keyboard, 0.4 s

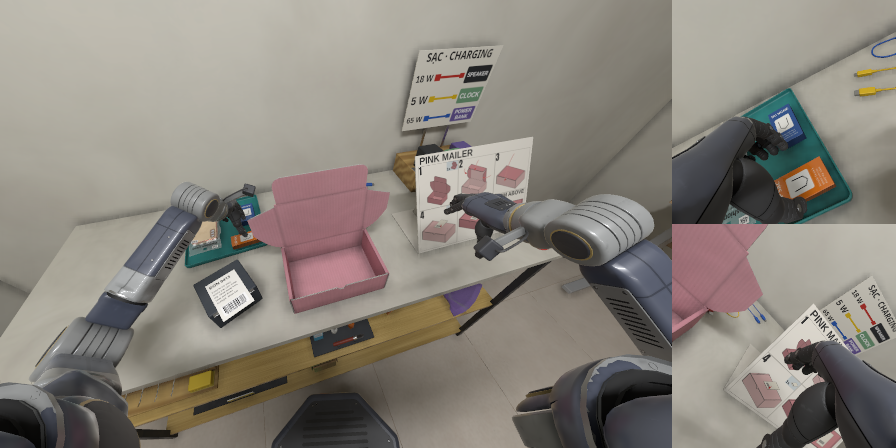R 290 378 337, 12 96 26, -30 -22 93, 96, tips 15 -12 123, 21 106 124, 4 106 125, -13 107 122, -28 104 102. L -291 510 476, 15 99 6, 39 -1 -92, 62, tips 15 -12 125, 21 -88 126, 4 -89 125, -12 -90 122, -27 -87 110. Base. Camera 590, 0 73 69, 100 0 0

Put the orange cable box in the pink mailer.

R> f1 L> a1 f2 w1 z7
